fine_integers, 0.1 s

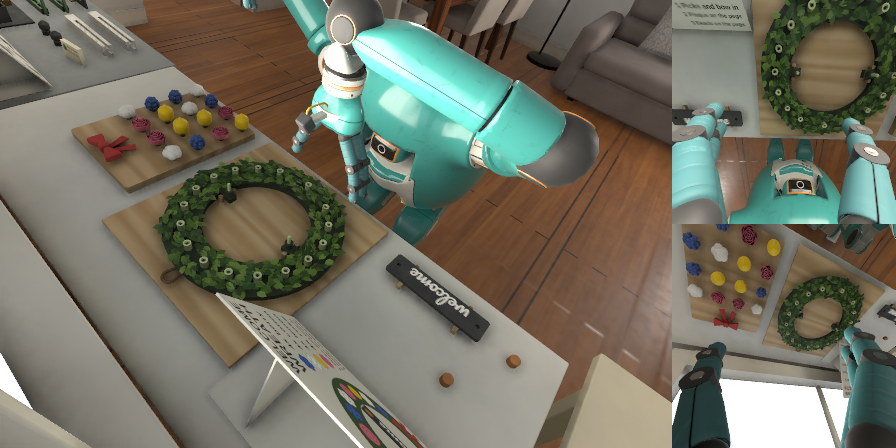R 397 -336 1141, 22 21 -95, -44 89 9, 126, tips 0 -75 146, 12 74 147, -12 74 147. L 464 66 1011, 0 0 -100, 0 -100 0, 126, tips 0 75 145, 12 -74 147, -12 -74 147. Base. Camera 855 368 1413, -57 -37 -74, -68 71 16
39685,-33650,114124,-6354,28001,2234,12610,0,-7490,14558,1151,7366,14673,-1151,7365,14673,46408,6631,101068,31402,0,1,12610,0,7514,14544,1151,-7404,14655,-1152,-7404,14655,0,0,0

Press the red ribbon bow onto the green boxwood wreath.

41088,-37773,113225,-8230,26883,2293,12610,0,-7487,14560,1151,7360,14675,-1152,7360,14675,46416,6633,101089,31409,2,1,12610,0,7514,14544,1152,-7404,14655,-1151,-7404,14655,-19,-9,0
